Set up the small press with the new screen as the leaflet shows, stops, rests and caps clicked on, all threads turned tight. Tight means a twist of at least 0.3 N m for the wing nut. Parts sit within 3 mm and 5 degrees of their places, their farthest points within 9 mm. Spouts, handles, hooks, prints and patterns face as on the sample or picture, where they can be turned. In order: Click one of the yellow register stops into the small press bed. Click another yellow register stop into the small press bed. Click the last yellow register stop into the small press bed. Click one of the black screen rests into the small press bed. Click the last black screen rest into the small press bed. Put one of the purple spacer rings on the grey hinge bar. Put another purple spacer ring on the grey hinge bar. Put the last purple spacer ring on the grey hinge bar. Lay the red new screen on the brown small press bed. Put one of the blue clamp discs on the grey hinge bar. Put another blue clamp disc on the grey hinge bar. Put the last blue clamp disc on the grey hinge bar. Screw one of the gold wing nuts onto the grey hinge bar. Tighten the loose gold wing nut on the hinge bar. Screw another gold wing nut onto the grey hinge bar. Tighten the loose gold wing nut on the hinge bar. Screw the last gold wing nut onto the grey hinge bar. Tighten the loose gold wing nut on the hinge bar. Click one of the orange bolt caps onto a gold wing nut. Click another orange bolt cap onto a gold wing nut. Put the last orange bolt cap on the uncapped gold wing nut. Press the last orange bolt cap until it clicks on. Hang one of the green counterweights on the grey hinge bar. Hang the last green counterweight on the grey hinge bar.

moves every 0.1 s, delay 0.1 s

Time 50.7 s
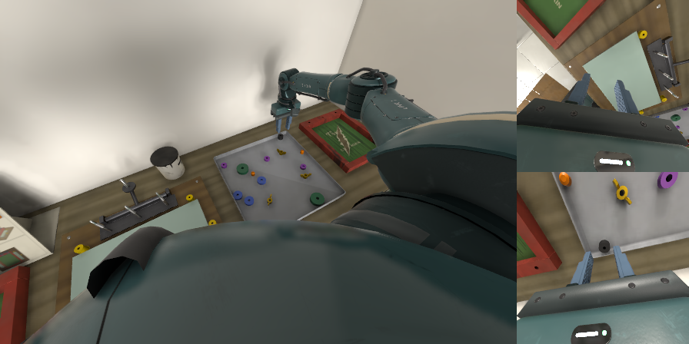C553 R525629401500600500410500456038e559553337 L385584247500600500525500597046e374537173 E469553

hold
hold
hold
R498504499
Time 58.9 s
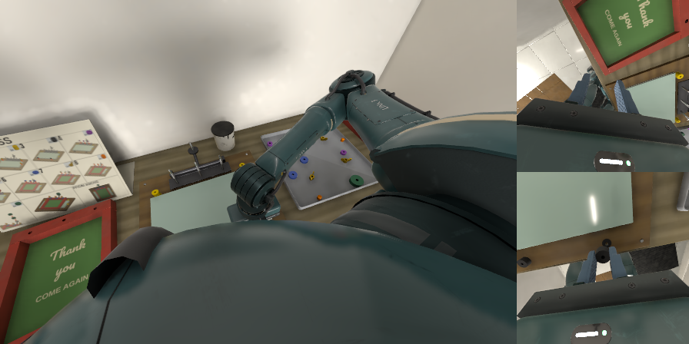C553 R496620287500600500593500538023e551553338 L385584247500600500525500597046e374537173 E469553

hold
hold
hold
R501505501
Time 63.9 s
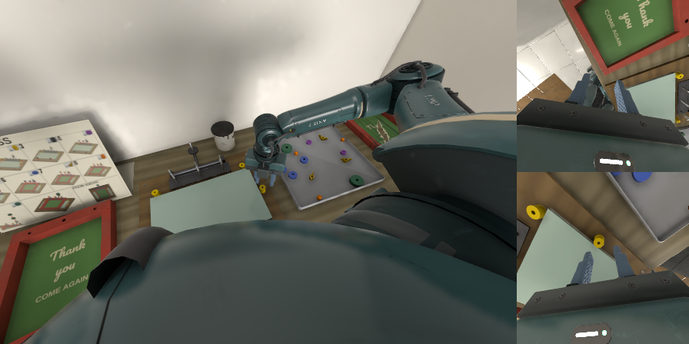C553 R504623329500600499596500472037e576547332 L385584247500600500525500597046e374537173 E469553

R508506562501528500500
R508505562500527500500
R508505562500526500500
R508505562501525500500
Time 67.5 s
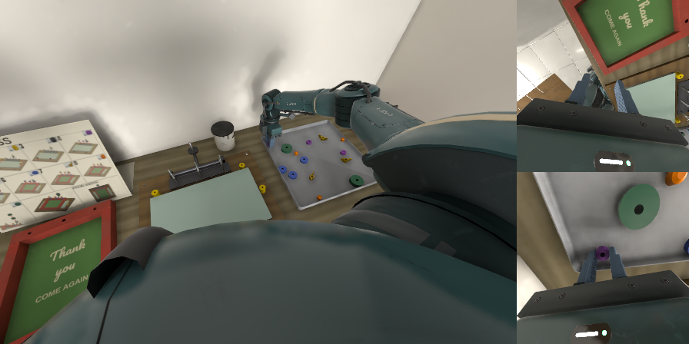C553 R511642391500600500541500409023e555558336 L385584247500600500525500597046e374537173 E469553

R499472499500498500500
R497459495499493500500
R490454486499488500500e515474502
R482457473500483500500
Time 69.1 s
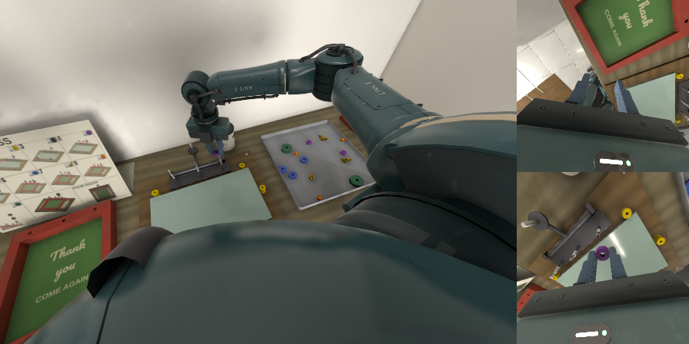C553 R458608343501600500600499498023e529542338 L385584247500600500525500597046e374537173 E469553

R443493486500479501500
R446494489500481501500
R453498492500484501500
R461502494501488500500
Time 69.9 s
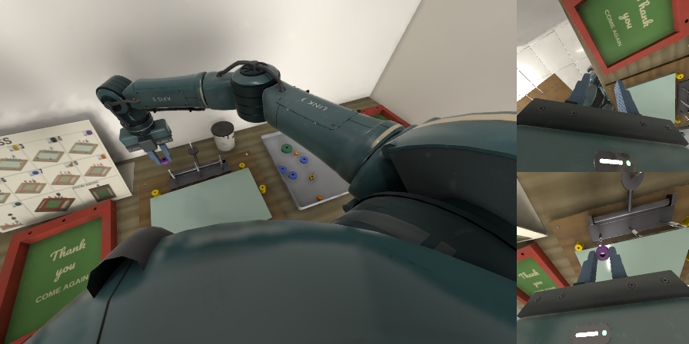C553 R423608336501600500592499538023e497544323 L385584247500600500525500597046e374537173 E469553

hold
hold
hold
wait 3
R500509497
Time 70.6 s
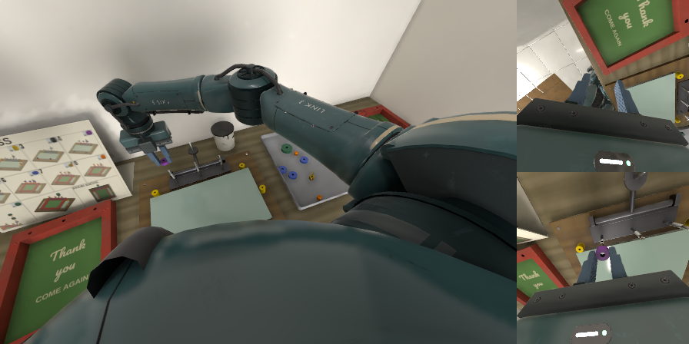C553 R423608336500600500593500538023e497545323 L385584247500600500525500597046e374537173 E469553

R500518495
R500522496
R500520498
R500519499500500499500
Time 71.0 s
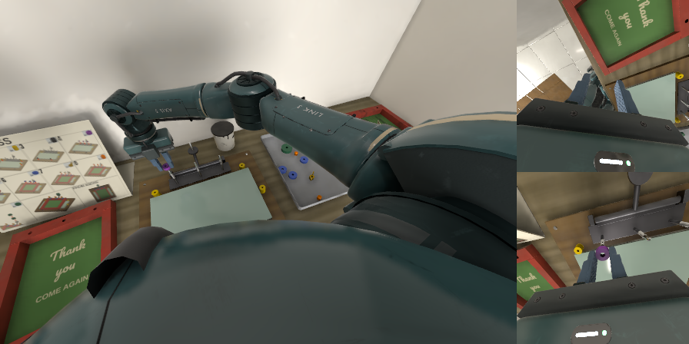C553 R423615334500600500593500538023e496549322 L385584247500600500525500597046e374537173 E469553

R499518500501500498500
R498516500502500497500
R498514499502500497500
R499508499501500498500
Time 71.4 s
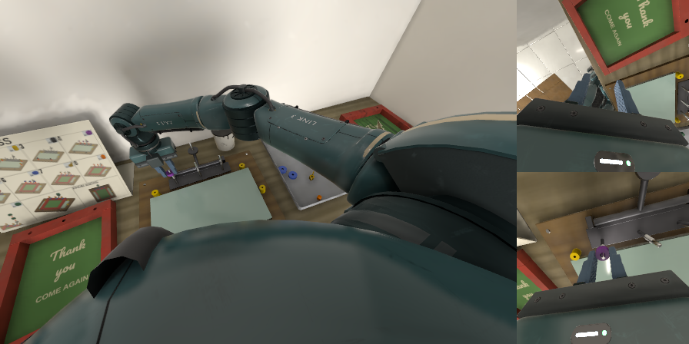C553 R423623334504600502593496538023e492552318 L385584247500600500525500597046e374537173 E469553

hold
hold
hold
R499504499
R499509499
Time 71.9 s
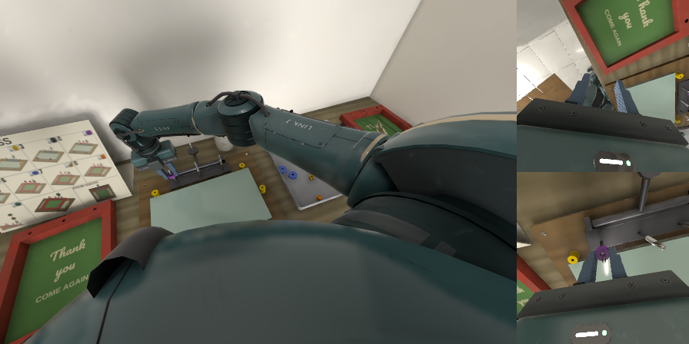C553 R423624334505600502593494538023e491553317 L385584247500600500525500597046e374537173 E469553

R499514499
R499517500
R499519500499500502500
R500518500499500503500
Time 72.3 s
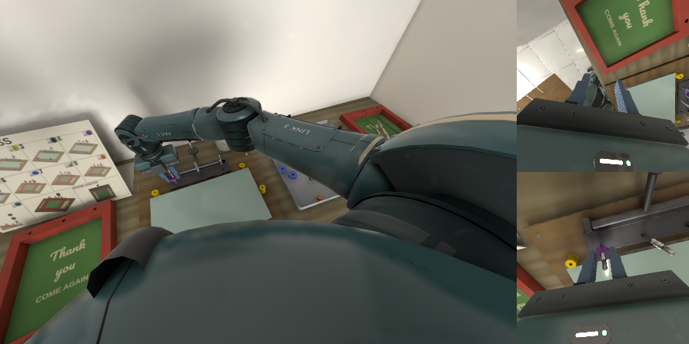C553 R423630334505600502593495538023e490557315 L385584247500600500525500597046e374537173 E469553

R501515500499500504500
R501512501499500503500
R501507501
hold
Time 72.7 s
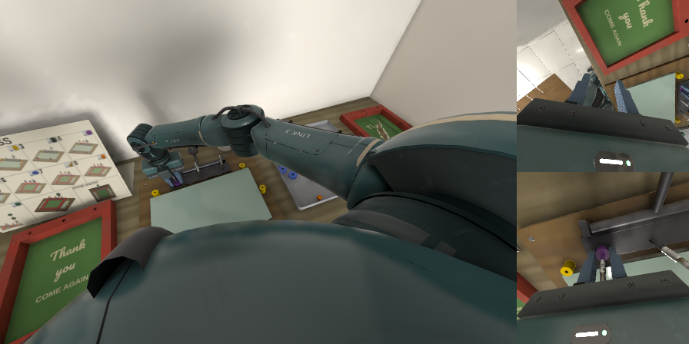C553 R423636334500600500593500538023e492560316 L385584247500600500525500597046e374537173 E469553

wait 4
R501500501
hold
hold
R501500501500500500514
hold
hold
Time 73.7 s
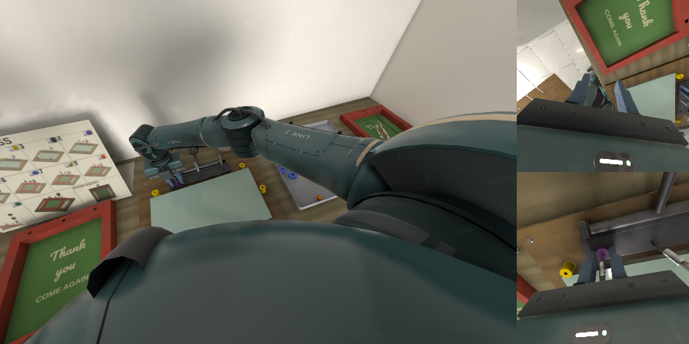C553 R423637335500600500593500537030e493560316 L385584247500600500525500597046e374537173 E469553

hold
R500494499
R500484500
R499469500
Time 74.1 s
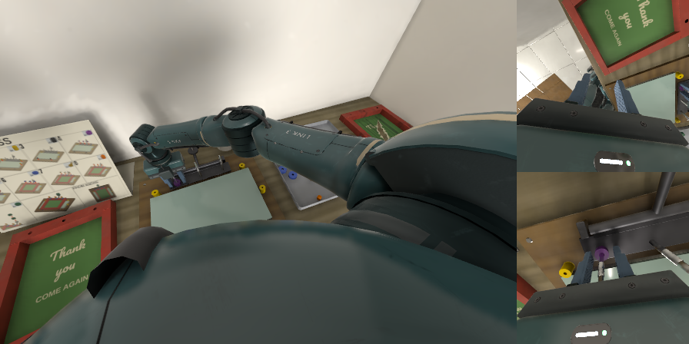C553 R423635334500600500593500538037e494558317 L385584247500600500525500597046e374537173 E469553

R499454500
R503444501500501500500
R511441504500503500500
R525451508499506500500
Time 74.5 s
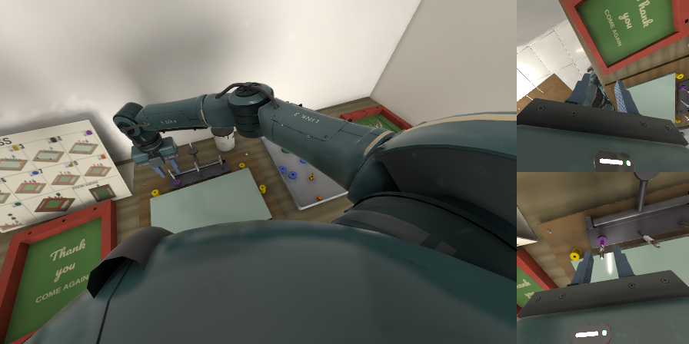C553 R424615335500600500593500537037e499546325 L385584247500600500525500597046e374537173 E469553

R543468514499507500500
R555486519500508500500
R560500521500509500500
R561509521499509500500
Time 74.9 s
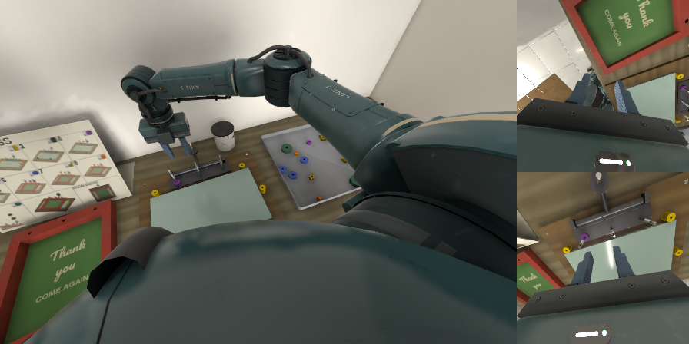C553 R440603340500600501596500528037e515541334 L385584247500600500525500597046e374537173 E469553

R561513521499510499500
R560514521500510499500
R560513522500510500500
R560513524500510500500
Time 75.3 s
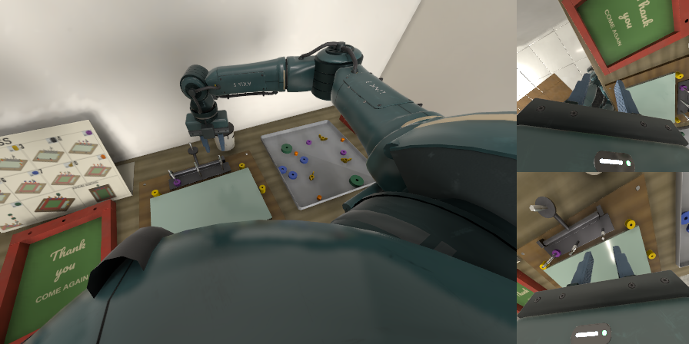C553 R469608350500600500599500512037e547543339 L385584247500600500525500597046e374537173 E469553

R559513524499510499500
R558513525499510499500
R557513526500510500500e543498490
R557513527500510500500
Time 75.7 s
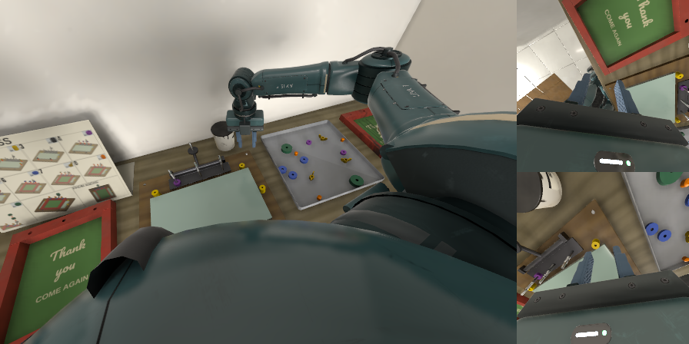C553 R491612359500600500600500499037e562544337 L385584247500600500525500597046e374537173 E469553

R557511528500510499500
R557512528500510499500
R556512529500510500500
R555512530500509500500
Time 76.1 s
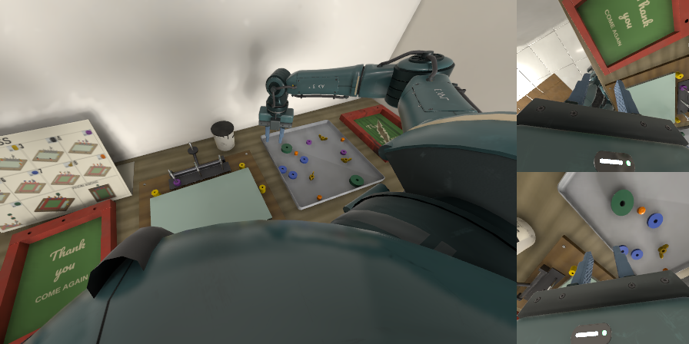C553 R519618372500600500598500482037e580544330 L385584247500600500525500597046e374537173 E469553

R555512530500509500500
R554513530501509500500
R552515529501508499500
R544517525500506499500
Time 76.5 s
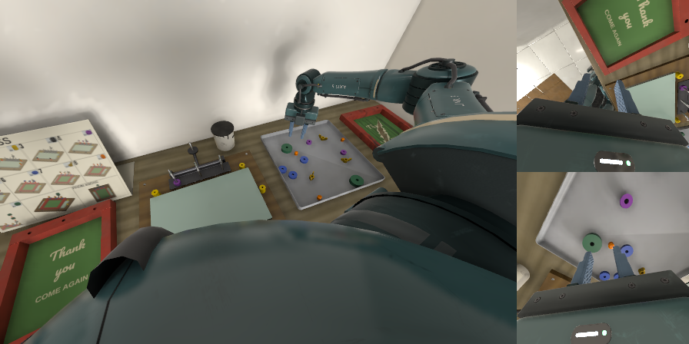C553 R540623384500600500595500470037e585545328 L385584247500600500525500597046e374537173 E469553

R534519519500505500500
R522519513
R511517507
R504512503
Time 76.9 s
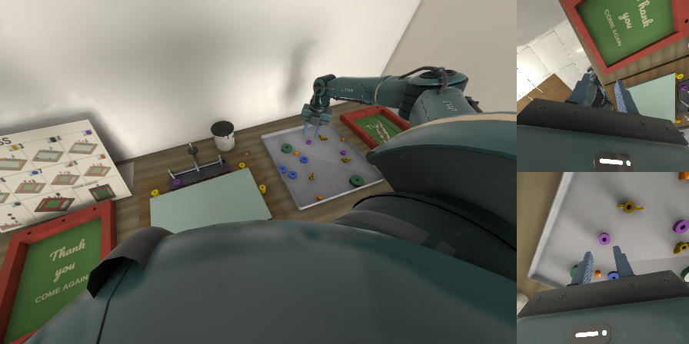C553 R556632393500600500593500463037e583550328 L385584247500600500525500597046e374537173 E469553

hold
hold
hold
hold
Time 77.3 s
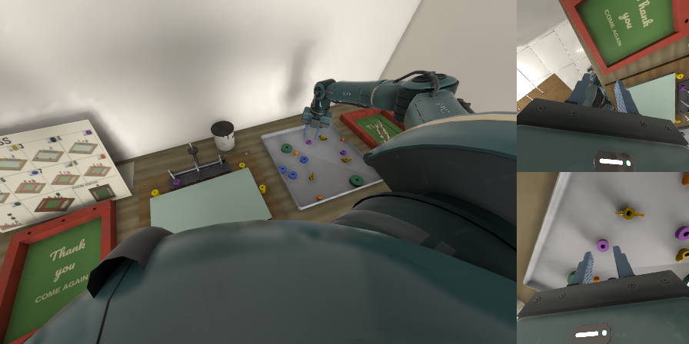C553 R556634393500600500593500463037e582550328 L385584247500600500525500597046e374537173 E469553

R500500500500501500500
hold
hold
R501503500500504500500
R501507501500507500500
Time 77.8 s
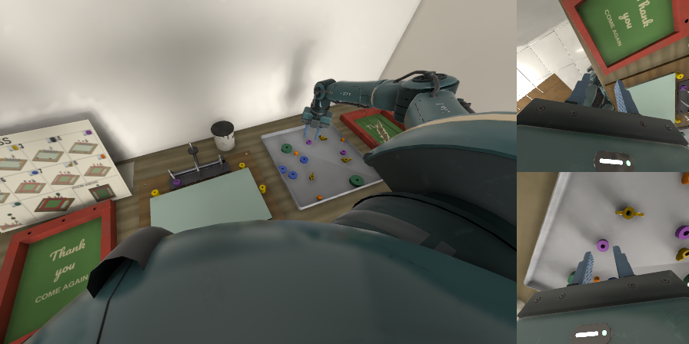C553 R556634393500600500593500463037e582550328 L385584247500600500525500597046e374537173 E469553

R501513501500505500500
R501517501
R500516500
R500511500
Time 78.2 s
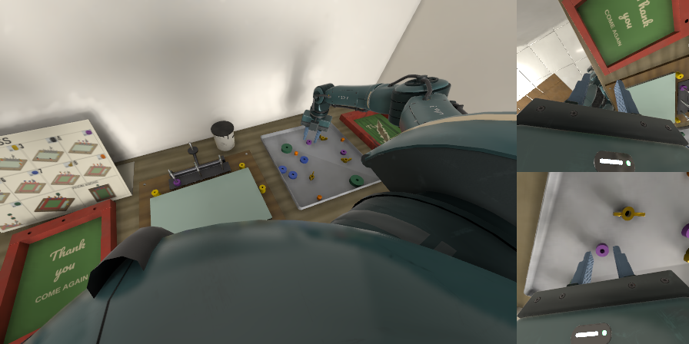C553 R557639393500600500590500457037e580553329 L385584247500600500525500597046e374537173 E469553

R500505500
hold
hold
hold
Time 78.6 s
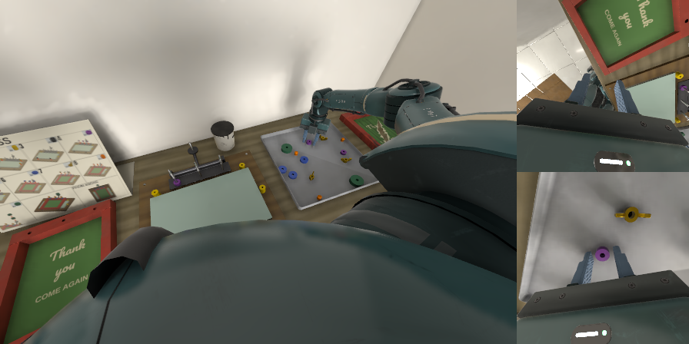C553 R557642393500600500590500457037e579554329 L385584247500600500525500597046e374537173 E469553

hold
R500500500500500500463
hold
hold
hold
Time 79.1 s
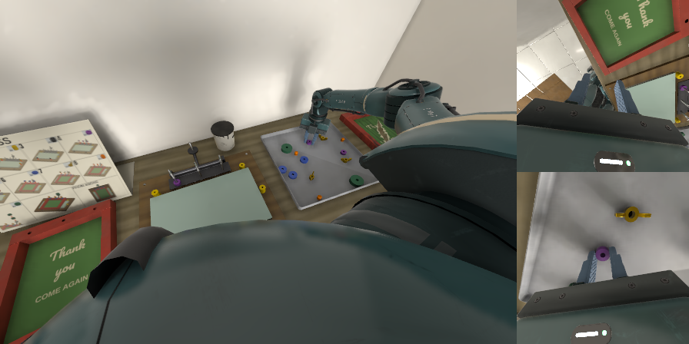C553 R557642393500600500590500457023e579554329 L385584247500600500525500597046e374537173 E469553

R500498500
R500490500e503491500
R500480500
R497465498500498500500
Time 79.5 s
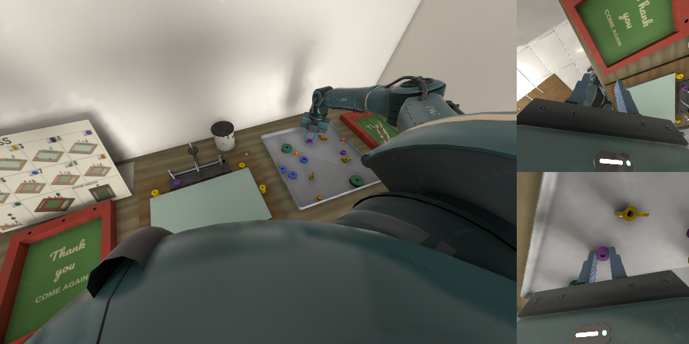C553 R556638393500600500590500457022e581551329 L385584247500600500525500597046e374537173 E469553

R490455495500495500500
R477453490500493500500
R463460484499491500500
R453472480499490500500
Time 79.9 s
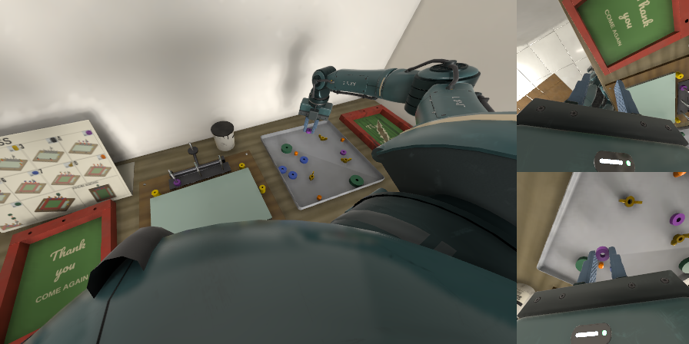C553 R547619389500600500594500466022e585544327 L385584247500600500525500597046e374537173 E469553

R448481477500489500500
R445488476500489500500
R444492476500488500500
R444494476500488500500e475496513
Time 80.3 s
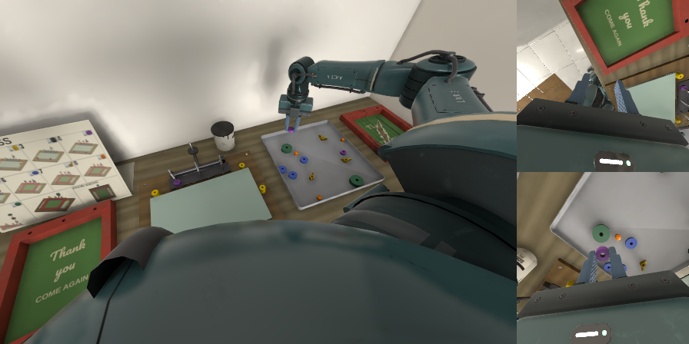C553 R524613379500600500598500482022e580543331 L385584247500600500525500597046e374537173 E469553

R444494475499488500500
R444493475499488500500
R444493475500487501500
R444493475500487501500
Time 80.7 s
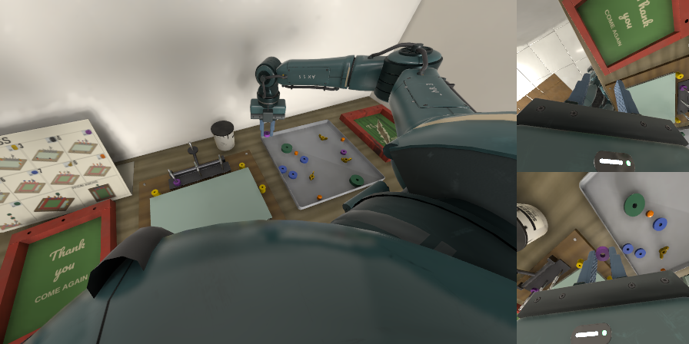C553 R503610370501600500600499498022e570541335 L385584247500600500525500597046e374537173 E469553

R444494476500488500500
R444494476500488500500
R444493476500488500500
R444493475500489500500
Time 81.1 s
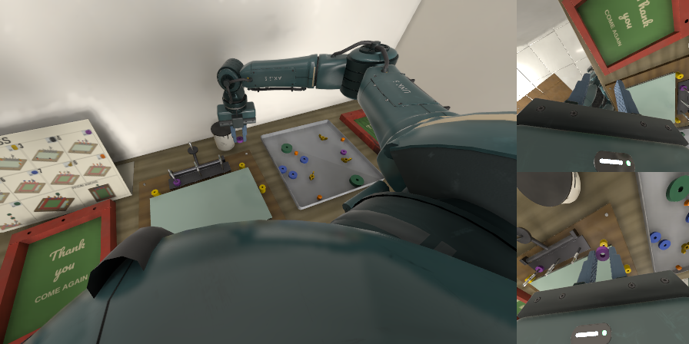C553 R476607358501600500598499519022e548541339 L385584247500600500525500597046e374537173 E469553

R445493475500490501500e452497498
R447494476500490501500e452496495 Le500499500
R451497478500491501500
R459501481500493500500
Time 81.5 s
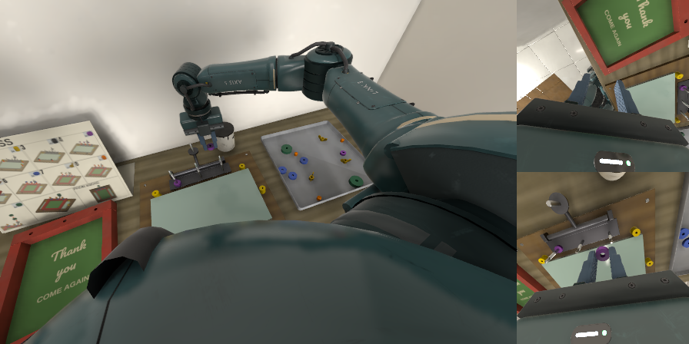C553 R455605349500600500595500532022e532541339 L385585247500600500525500597046e374537173 E469553

R467503486500495500500
R480508491
R490510496
R496507499
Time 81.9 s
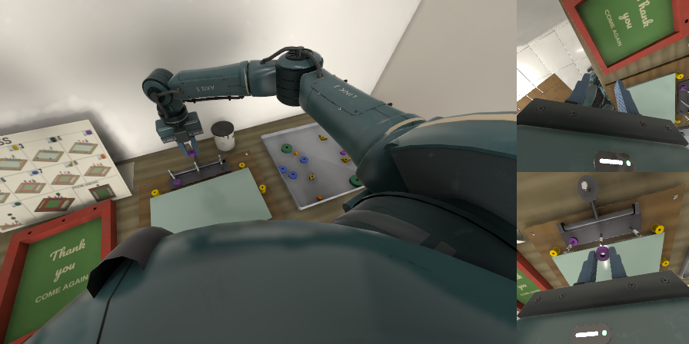C553 R443608343500600500593500538022e517543335 L385584247500600500525500597046e374537173 E469553

hold
hold
hold
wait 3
R501509499
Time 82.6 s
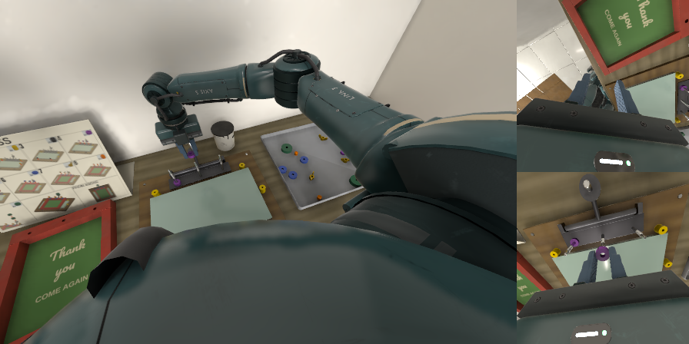C553 R443608343500600500593500538022e517543334 L385584247500600500525500597046e374537173 E469553

R501518498
R501521498
R500519498
R499519499501500499500
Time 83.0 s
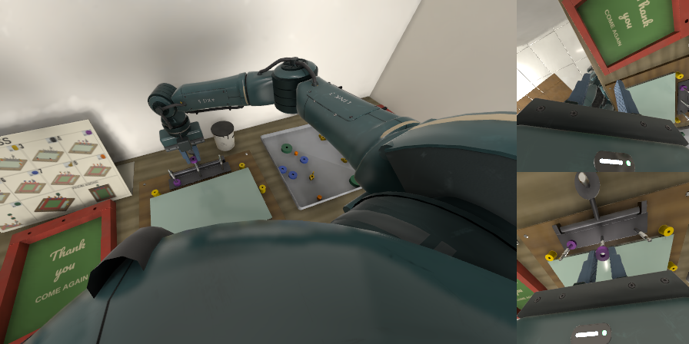C553 R443615343500600500593500537022e517546334 L385584247500600500525500597046e374537173 E469553

R499518500501500498500
R499516499501500497500
R499513499502500497500
R499507500
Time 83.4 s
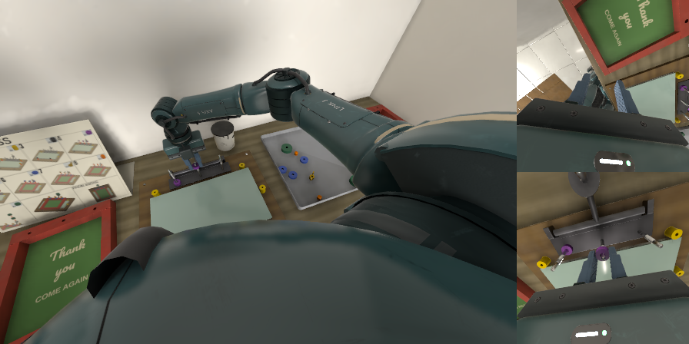C553 R443623342504600502593495537022e513550332 L385584247500600500525500597046e374537173 E469553

R499503499
hold
hold
R499504499
R499509500
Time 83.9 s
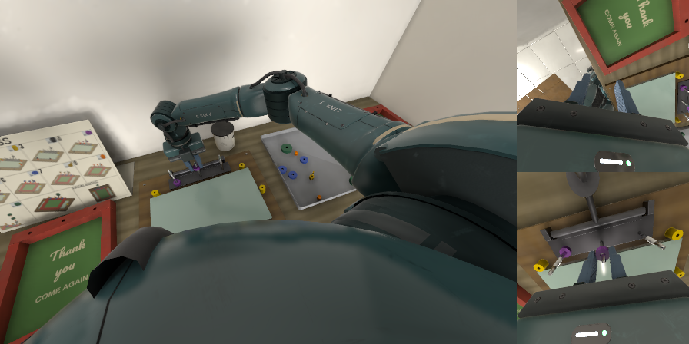C553 R443624342505600502593495537022e513551332 L385584247500600500525500597046e374537173 E469553

R499514500
R499517499
R500519499499500501500
R500519500498499503500
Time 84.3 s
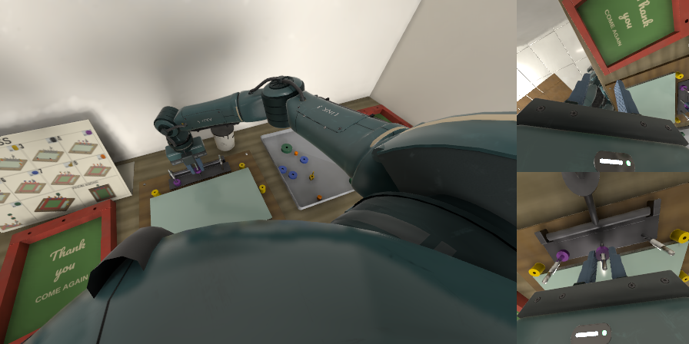C553 R443630342505600502593495537022e512554331 L385584247500600500525500597046e374537173 E469553

R500517501499499504500
R501513501499500503500
hold
R501502500
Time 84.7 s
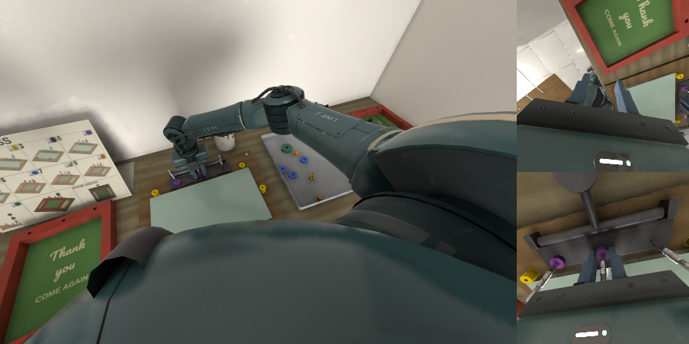C553 R443636342500600500593500538022e514558331 L385584247500600500525500597046e374537173 E469553

hold
hold
R500500500500500500515
hold
hold
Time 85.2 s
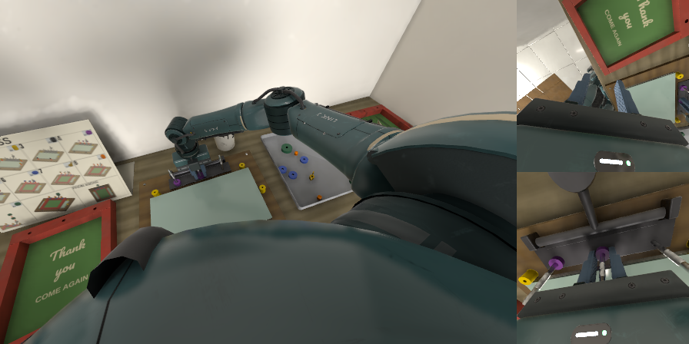C553 R443637342500600500593500538030e514558331 L385584247500600500525500597046e374537173 E469553

hold
R500498500
R500490500
R500479500
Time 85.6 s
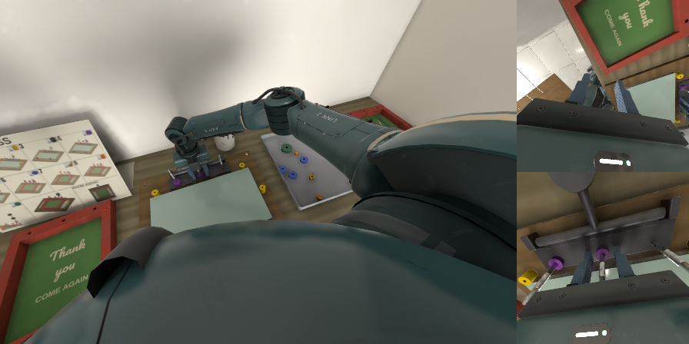C553 R443636342500600500593500538037e514557331 L385584247500600500525500597046e374537173 E469553

R500463500
R501451500500501500500
R505444501500503500500
R512444503500505500500
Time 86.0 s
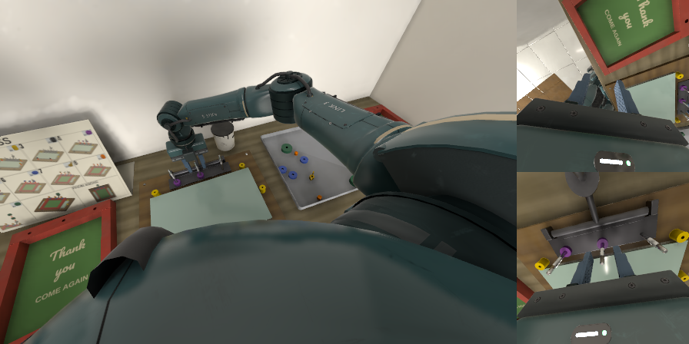C553 R443622342500600500593500537037e516550333 L385584247500600500525500597046e374537173 E469553

R529457507500507500500
R546473511499508500500
R556491514499509500500
R560503514500510500500
